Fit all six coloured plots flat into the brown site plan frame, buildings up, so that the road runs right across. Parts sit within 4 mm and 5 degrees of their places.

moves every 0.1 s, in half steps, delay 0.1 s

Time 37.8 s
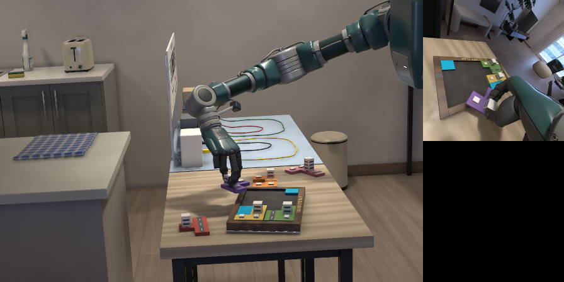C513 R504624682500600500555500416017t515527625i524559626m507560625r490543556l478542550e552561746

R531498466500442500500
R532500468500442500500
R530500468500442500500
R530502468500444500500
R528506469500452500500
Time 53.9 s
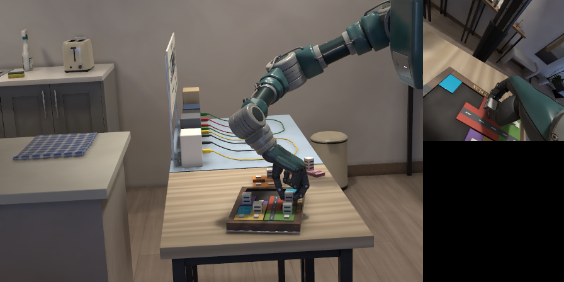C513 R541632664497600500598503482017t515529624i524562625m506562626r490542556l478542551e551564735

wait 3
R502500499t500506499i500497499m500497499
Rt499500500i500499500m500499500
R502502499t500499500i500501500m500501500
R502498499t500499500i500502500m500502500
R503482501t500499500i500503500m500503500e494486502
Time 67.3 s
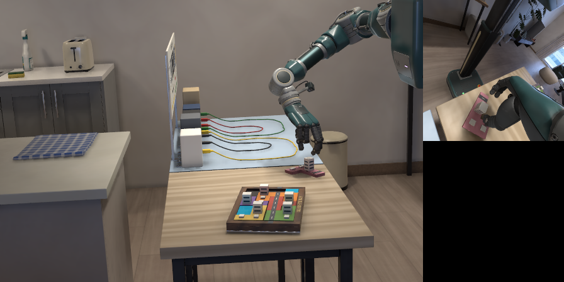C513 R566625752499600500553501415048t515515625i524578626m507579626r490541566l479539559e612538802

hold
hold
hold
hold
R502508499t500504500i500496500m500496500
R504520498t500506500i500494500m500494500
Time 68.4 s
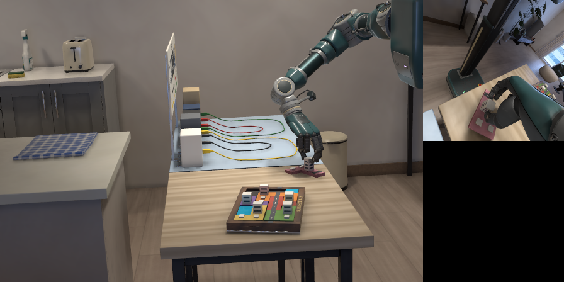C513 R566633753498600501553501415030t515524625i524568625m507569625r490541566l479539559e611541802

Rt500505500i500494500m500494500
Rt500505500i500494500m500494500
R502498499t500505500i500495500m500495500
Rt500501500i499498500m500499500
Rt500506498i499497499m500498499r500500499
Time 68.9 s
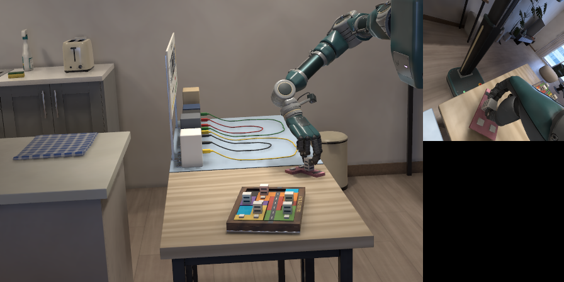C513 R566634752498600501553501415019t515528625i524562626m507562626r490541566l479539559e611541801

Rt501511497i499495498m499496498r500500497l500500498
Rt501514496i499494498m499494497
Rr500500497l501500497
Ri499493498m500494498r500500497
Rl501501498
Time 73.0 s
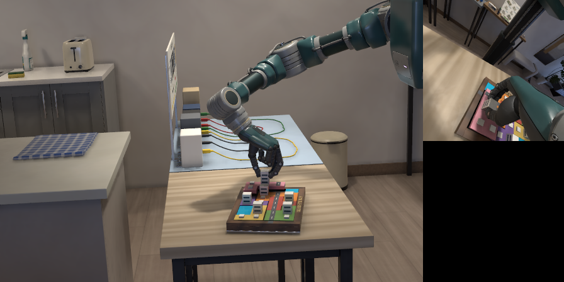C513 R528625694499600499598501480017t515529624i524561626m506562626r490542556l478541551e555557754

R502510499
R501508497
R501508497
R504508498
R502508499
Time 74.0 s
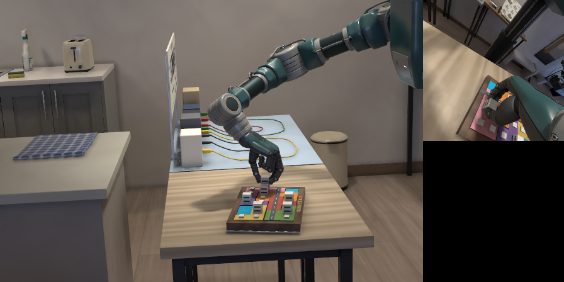C513 R528629694498600498598501480017t515529624i524561626m506562626r490542556l478541551e555559754

hold
hold
R501500497
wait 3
R504500498t501506499i499497499m500497499
Rt499500500i500499500m500499500
Rt500499500i500501500m500501500
R502498499t500499500i500502500m500502500
R502482499t500499500i500503500m500503500
R502462499t500498500i500503500m500503500
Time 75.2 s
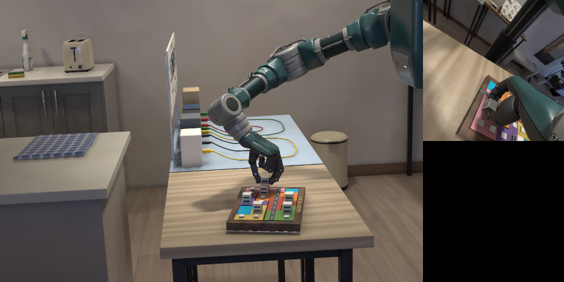C513 R528630694498600498598501480021t515527625i524563626m506563626r490542556l478541551e555559754

R506436498t500492500i500509500m500509500r500499502l500499501
R510418498t500487500i500514500m500513500r500498506l501498505e498462522
R525406503t500491500l500499504e502456532
R537406507l500499503e509458539
R551420509r500500502l500500502e517470543
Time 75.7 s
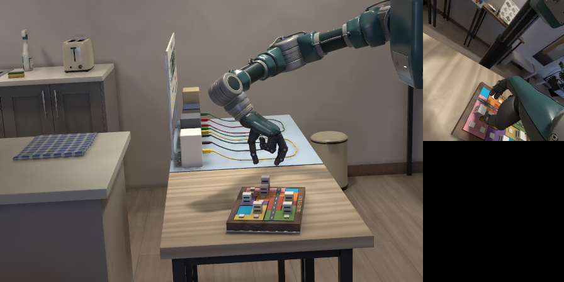C513 R532611695498600498598502480046t514516625i524577626m506577626r490540562l478540555e556550761

R558436511r500500502e518474540
R553458509r500500502l501500502
R539472506r500500502
R522486502r500500502l500500502
hold
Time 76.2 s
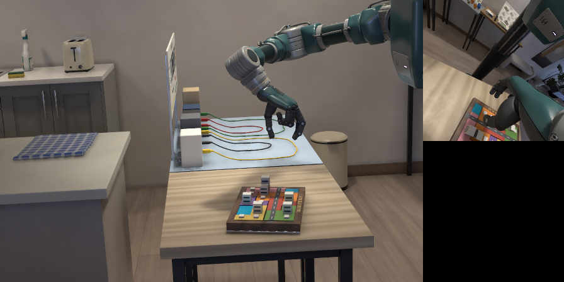C513 R543599697498600498598502480048t514515625i524578626m506578626r490540564l479539558e559546768

Rl500500501
hold
hold
hold
hold
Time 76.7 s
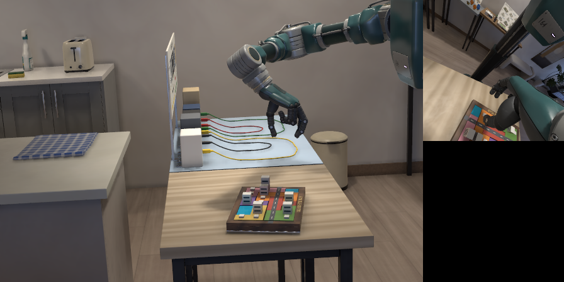C513 R544598697498600498598501480048t514515625i524578626m506578626r490540566l478539559e559546768

hold
hold
hold
hold
hold
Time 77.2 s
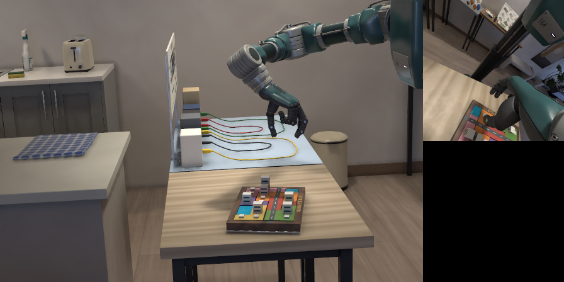C513 R544599697498600498598501480048t514515625i524578626m506578626r490540566l478539559e559546768

done
